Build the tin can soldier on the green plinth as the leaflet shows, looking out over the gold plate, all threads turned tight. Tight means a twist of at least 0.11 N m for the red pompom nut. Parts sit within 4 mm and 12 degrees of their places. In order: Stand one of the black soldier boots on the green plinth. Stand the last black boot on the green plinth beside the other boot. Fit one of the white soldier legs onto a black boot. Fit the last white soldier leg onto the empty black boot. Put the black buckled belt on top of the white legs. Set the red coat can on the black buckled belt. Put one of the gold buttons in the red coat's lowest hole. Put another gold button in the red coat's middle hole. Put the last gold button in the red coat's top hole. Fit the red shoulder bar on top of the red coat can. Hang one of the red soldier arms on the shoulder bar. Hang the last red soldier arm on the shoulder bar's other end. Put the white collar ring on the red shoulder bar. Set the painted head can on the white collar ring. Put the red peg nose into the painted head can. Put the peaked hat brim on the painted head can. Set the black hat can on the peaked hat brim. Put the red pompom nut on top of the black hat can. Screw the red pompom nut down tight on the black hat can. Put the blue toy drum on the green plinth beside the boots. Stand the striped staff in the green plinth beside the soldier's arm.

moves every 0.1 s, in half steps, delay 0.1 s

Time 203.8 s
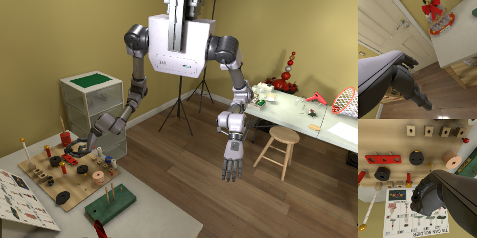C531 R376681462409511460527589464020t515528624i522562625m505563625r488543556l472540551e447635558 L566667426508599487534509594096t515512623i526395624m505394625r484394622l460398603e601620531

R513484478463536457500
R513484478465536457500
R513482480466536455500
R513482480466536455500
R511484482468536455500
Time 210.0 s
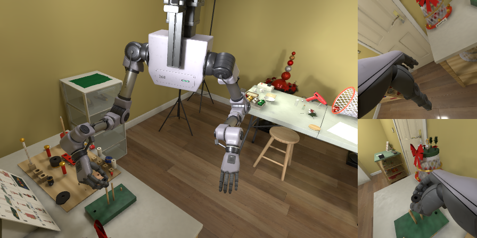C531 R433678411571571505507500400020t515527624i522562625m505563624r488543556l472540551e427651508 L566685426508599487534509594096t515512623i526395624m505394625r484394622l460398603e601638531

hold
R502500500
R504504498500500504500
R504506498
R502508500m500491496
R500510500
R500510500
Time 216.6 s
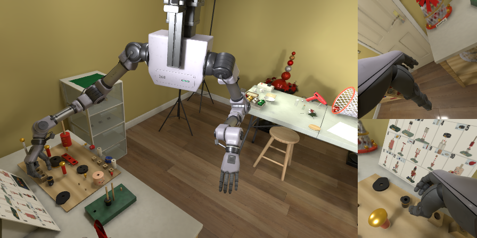C531 R345705445539591483459500409041t515518625i523577626m505571624r489540566l473538559e390633528 L566685426508599487534509594096t515512623i526395624m505394625r484394622l460398603e601638531

Rt500477497i502520497m500482458
Rm500494474
Rm500499490
Rm500500496
hold
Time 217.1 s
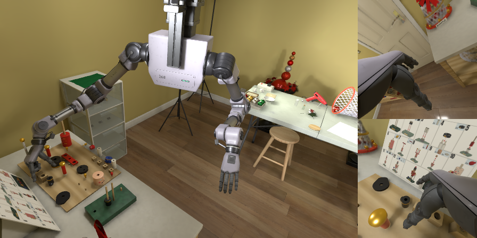C531 R345705445539591483459500409071t515488623i526605625m505544575r489540566l473538559e390633528 L566685426508599487534509594096t515512623i526395624m505394625r484394622l460398603e601638531

R498496504500502502500t500503501i499494501m500500499
R498488512502502506500t500506501i499490501
R499468526504502512500t500509501i499489500
R501440538503504516500t500510500i499490500
R498420546505506520500t500510500i499490500
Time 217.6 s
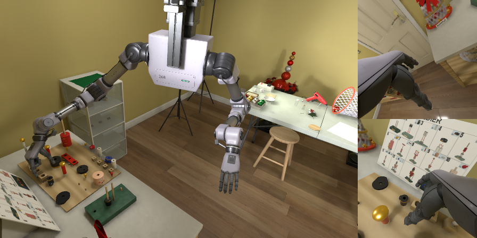C531 R344698451530594484457499410054t515498624i525591625m505544574r489540566l473538559e388631541 L566685426508599487534509594096t515512623i526395624m505394625r484394622l460398603e601638531

R498412548505506522500t500510500i499490500
R503422542505504520500t500511500i499490500
R503448532504502514500t500511500i499490500
R503472518502502508500t500511500i500495500
Rt500510500i500495500
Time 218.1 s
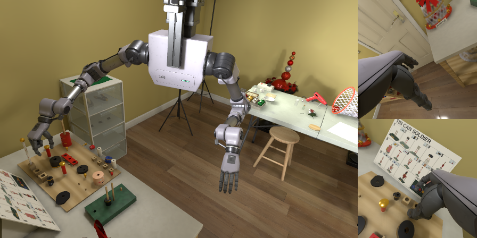C531 R344681461514598488454496411030t515515624i523576626m505544574r489540566l473538559e379611560 L566685427508599487534509594096t515512623i526395624m505394625r484394622l460398603e601638531

R500498502t500499500
Rt500504499i499489498m500500498r500500499l500500499
Rt500499500i500498500m500499500r500499500l500500501
R500500500l500500501
Rt500507499i499496499m500500499r500500499l500500499 B500501508
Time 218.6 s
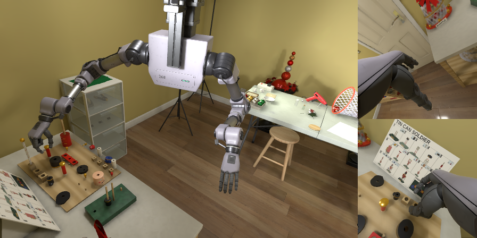C531 R344681461514598488454495411023t515518624i523570625m505543574r489540566l473538559e379610560 L566685426508599487534509594096t515512623i526395624m505394625r484394622l460398603e601638531

Rt500501500i500501500m500501500r500500501l500500499 B500501523
Rt500501500r500500501l500500501 B500500540
Rm500500501r500500501l500500501 B500500553
B500500563
B500500565
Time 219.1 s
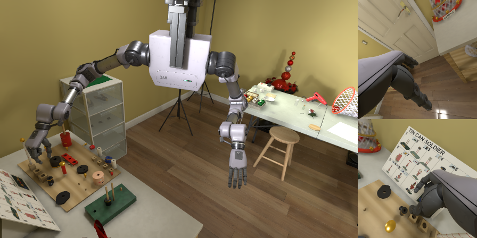C531 R356681436516598490469496405022t515520624i523572625m505544574r489540566l473538560e375610540 L581685437510599489519509598096t515512623i526395624m505394625r484394622l460398603e599638545

B500500564
B500500555
B500500544
B500500529
B500500512
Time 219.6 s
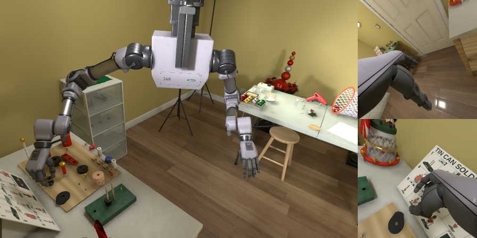C531 R375681410518598493487496401022t515520624i523572625m505544574r489540566l473538560e374610517 L596685452512599491501509600096t515512623i526395624m505394625r484394622l460398603e594638561

hold
hold
hold
hold
R489512516500500498500
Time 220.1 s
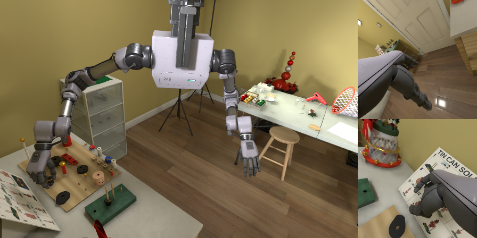C531 R376681409518598493488496401022t515520624i523572625m505544574r489540566l473538560e374610514 L597685453512599491500509600096t515512623i526395624m505394625r484394622l460398603e593638563

R477528535500502496500
R460542559502502492500
R450548572502502488500
R448540564502504490500
R458530551502504492500
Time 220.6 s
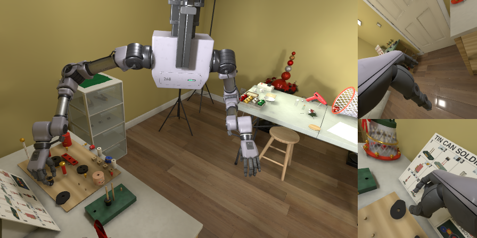C531 R366691423525597494485498401022t515520624i523572625m505544574r489540566l473538560e370599517 L596685453512599491500509600096t515512623i526395624m505394625r484394622l460398603e593638563

R465526543502502492500
R465522539502502492500
R460522545502504490500
R454524550504504486500
R446522550505504484500
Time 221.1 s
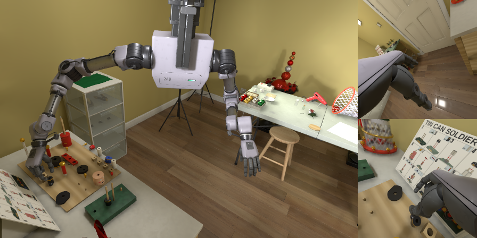C531 R355698436533594495482501402022t515520624i523572625m505544574r489540566l473538560e369597515 L597685453512599491500509600096t515512623i526395624m505394625r484394622l460398603e593638563

R448520546503504484500
R465522531500502488500
R488524512502500492500
R500516500502500498500
hold
